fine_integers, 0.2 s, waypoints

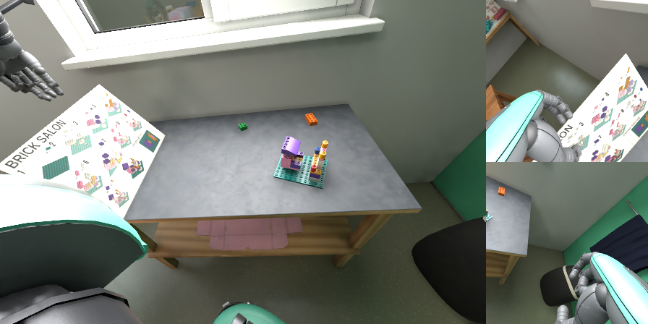R 379 -298 356, 1 0 -100, 100 0 1, 28, tips 16 17 107, 16 76 108, 7 43 74, -10 40 66, -22 40 59. L 301 770 332, 10 -23 -97, 22 -94 25, 42, tips 15 -18 124, 24 -75 126, 6 -75 125, -10 -40 66, -22 -39 60. Base. Head 32 36. Camera 167 46 514, 54 43 -72, 52 -85 -12
37948,-29803,35555,22215,22158,107,2754,1600,1721,10665,1631,7612,10771,663,4338,7417,-968,4006,6607,-2167,3960,5916,30119,76993,33243,28767,3441,1096,4189,1502,-1841,12417,2378,-7516,12550,585,-7546,12515,-1009,-4019,6572,-2156,-3922,5953,0,0,0,5589,6285

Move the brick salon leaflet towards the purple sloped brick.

37974,-29800,35538,22217,22159,90,2770,1527,1673,10665,1629,7570,10768,665,4306,7360,-968,4009,6589,-2153,3961,5920,29079,79737,31110,28587,4308,1251,4168,1511,-1832,12419,2373,-7494,12547,582,-7551,12512,-1022,-4062,6490,-2102,-3917,5906,-7,-1,0,5563,6290
